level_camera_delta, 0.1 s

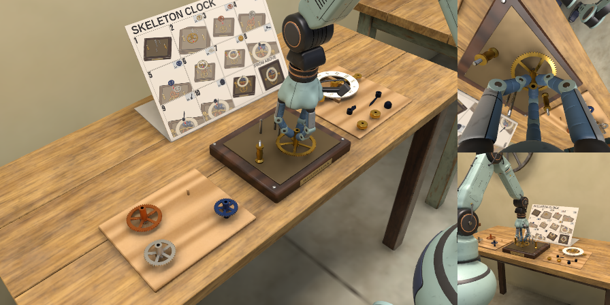R 133 663 820, -2 100 0, -53 -1 -85, 8, tips 0 -13 146, 11 6 146, -10 5 146. Base. Camera 758, -2 66 75, 100 3 0

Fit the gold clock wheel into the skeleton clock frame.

R500505500500500500492t500508496i490493494m511494493 B500500500
